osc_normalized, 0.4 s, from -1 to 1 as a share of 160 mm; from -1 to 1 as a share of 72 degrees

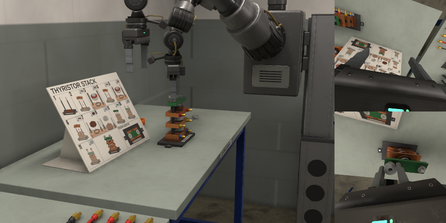R 415 47 190, 0 0 -100, 32 -95 0, 32. L 449 311 328, 0 0 -100, 0 100 0, 110. Base. Camera -77 1575 487, 31 -92 -22, -95 -32 0

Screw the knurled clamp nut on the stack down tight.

[0.002, -0.005, -0.002, 0.000, -0.001, -0.635, 0.52, 0.000, 0.000, 0.000, 0.000, 0.000, 0.000, -1.00, 0.000, 0.000, 0.000]
